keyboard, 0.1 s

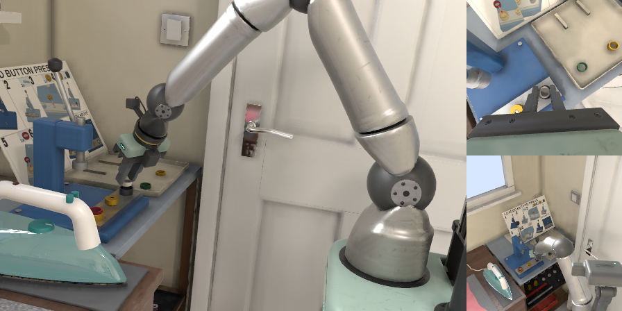R -204 369 1025, -38 86 33, 65 0 76, 23. Base. Camera 445, 3 28 96, 99 -11 0

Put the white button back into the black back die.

> d1 f4 x3
